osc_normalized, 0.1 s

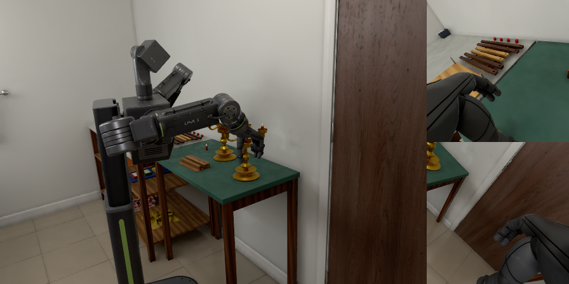R 304 -453 332, 0 0 -100, 94 34 0, 55, tips 13 5 105, 20 73 106, 5 73 105, -8 34 55, -17 33 50. L 252 610 136, 31 -7 -95, -17 -99 1, 68, tips 13 1 105, 20 -80 106, 5 -80 106, -8 -34 56, -18 -33 50. Base. Camera -82 -1378 695, 27 92 -29, 95 -30 -6

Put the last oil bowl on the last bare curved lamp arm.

[0.000, 0.000, 0.000, 0.000, 0.000, 0.000, -0.37, 0.000, 0.000, 0.000, 0.000, 0.000, 0.000, 0.000, 0.000, 0.000, 0.000, 0.000, 0.000, 0.000, 0.000, 0.000, -0.088, 0.031, -0.085, -0.002, -0.014, 0.018, -0.71, 0.000, 0.000, 0.000, 0.000, 0.000, 0.000, 0.000, 0.000, 0.000, 0.000, 0.000, 0.000, 0.000, 0.000, 0.000, 0.000, 0.000, 0.000]
